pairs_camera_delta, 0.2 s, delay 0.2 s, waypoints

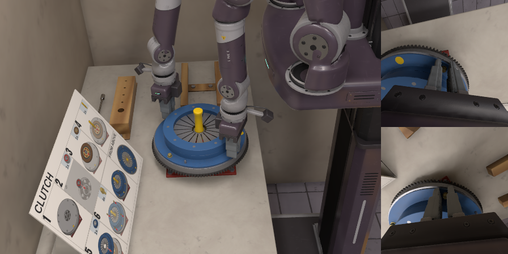R -66 -43 1498, 6 76 65, 38 -62 68, 16. L 117 63 1360, 5 75 65, -37 62 -69, 16. Base. Camera 1023, -6 -76 -65

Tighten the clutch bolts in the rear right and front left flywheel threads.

R: position x=+1 y=+0 z=+1 rotation rx=+0.3 ry=+3.5 rz=+3.5 grip=-16 | L: position x=+0 y=+0 z=-1 rotation rx=+0.2 ry=+4.3 rz=+3.1 grip=-16 | base forward=+0 left=+0 turn_left=+0.0
